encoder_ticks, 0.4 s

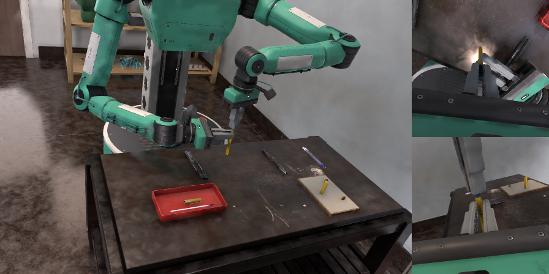R joints 4 16 -29 103 99 -50 102, 472 39 112, 16 99 -1, 99 -16 -1, 9. L joints 79 27 -94 112 -102 85 -76, 473 46 152, -1 -1 -100, 30 -95 0, 7. Torso joints 333. Base. Camera 1274 -465 641, -76 40 -51, 37 91 17
2098,2232,1722,3219,3169,1478,3210,9,2948,2356,983,3327,892,3021,1178,7,333,0,0,2048

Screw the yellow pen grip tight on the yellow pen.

2097,2231,1724,3219,3171,1478,3209,0,2983,2351,942,3321,915,2989,598,0,333,0,0,2048
